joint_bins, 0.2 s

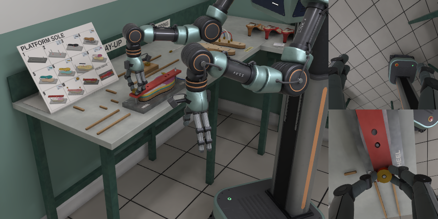R joints 30 -5 69 -4 -99 -115, 575 -199 888, 0 0 -100, -44 90 0, 20, tips 0 -19 145, 12 17 146, -12 20 147. L joints 25 16 90 16 -115 90, 528 334 971, 0 0 -100, 0 -100 0, 126, tips 0 75 145, 12 -74 147, -12 -74 147. Torso joints 816. Base. Camera 913 1260 1584, -27 -84 -47, -95 31 -2

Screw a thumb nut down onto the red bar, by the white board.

129 128 126 129 128 211 11 128 128 128 128 128 128 128 128 128 128 128 128 128 128 128 255 128 128 128 128 128 128 128 128 128 128 128 128 128
